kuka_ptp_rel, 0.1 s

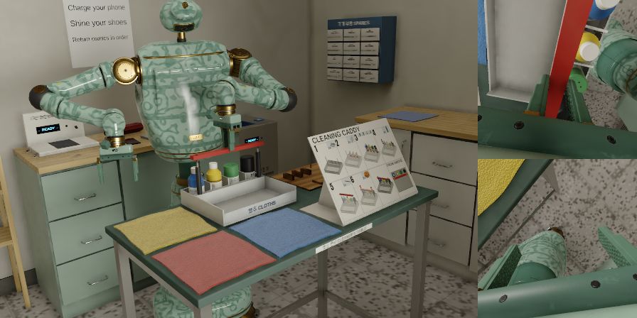R joints 13 80 -45 140 72 -87 103, 273 -333 114, 16 -4 -99, -29 -96 0, 110. L joints 65 20 -69 109 118 -137 58, 388 51 206, 1 0 -100, -97 -26 -1, 23. Torso joints 414. Base. Camera 1879 -486 610, -90 35 -27, 37 93 -5

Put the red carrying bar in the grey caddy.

L: PTP_REL {A1 -0.25, A2 -0.03, A3 0.04, A4 -0.11, A5 -0.34, A6 0.07, A7 -0.22}
L: GRIP(0.1)
